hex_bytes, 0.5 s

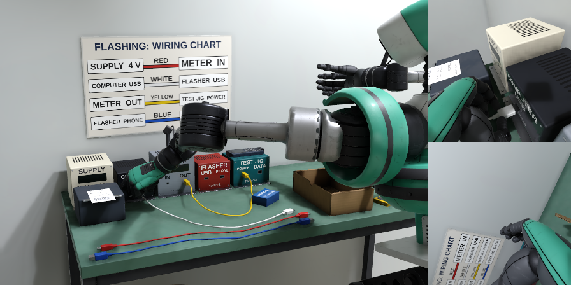R 305 150 1397, -95 -11 28, 22 39 90, 96, tips 15 -12 123, 21 106 124, 4 106 125, -13 107 122, -28 104 102. L -223 497 1345, -19 88 43, 94 4 33, 4, tips 19 -33 107, 18 -59 108, 7 -45 63, -10 -44 56, -22 -42 50. Base. Camera 527, 0 25 97, 100 0 0

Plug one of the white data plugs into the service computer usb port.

800800800800800800000800800800800800800800800800800800800800800800846803812800800800FFF8137AA7CA81C83E7C18008008008008008008008008007FB800805
